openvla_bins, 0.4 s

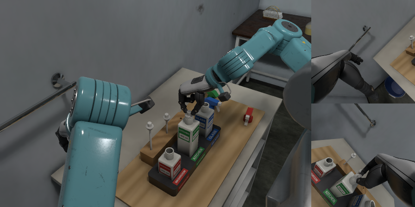R 108 22 832, 0 76 65, -90 -28 33, 2, tips 15 35 124, 16 59 126, 7 45 63. L -135 110 528, 4 79 62, 76 38 -53, 96, tips 15 12 123, 21 -106 124, 4 -106 125. Base. Camera 764, -4 -79 -62

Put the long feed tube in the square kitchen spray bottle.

128 129 128 128 128 128 17 128 124 129 127 132 129 128 127 128 128 128 128 128 128 128 255 128 128 128 128 128 128 128 128 128 128 128 128
